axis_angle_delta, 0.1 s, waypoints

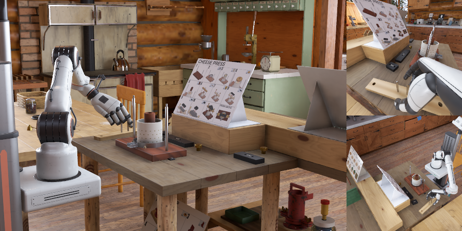R 605 423 63, 56 5 -83, 9 -100 0, 46, tips 21 20 176, 21 113 178, 9 62 106, -14 57 94, -30 55 84. Base. Camera -691 -1715 567, 59 79 -18, 80 -60 0

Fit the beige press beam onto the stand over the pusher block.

position: -0.1 0.0 -2.2; rotation: 0.82 0.05 0.57 0.1; gripper: 4.6; thumb: 0.0 0.0 0.0; index: 0.0 0.0 0.0; middle: 0.0 0.0 -0.1; ring: 0.0 0.1 -0.1; little: 0.0 0.1 0.0
base: 0.0 -0.1 0.0
